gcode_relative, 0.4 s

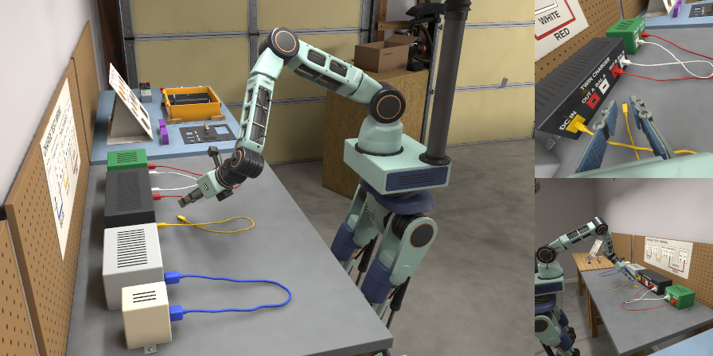R 624 -7 941, 47 -64 -61, -81 -59 1, 29. Base. Camera 765 1316 1590, -25 -88 -40, -96 27 0

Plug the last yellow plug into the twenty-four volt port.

G91 G1 X0.8 Y8.8 Z-16.0 A-1.8 B-1.6 C-2.1 S28.9
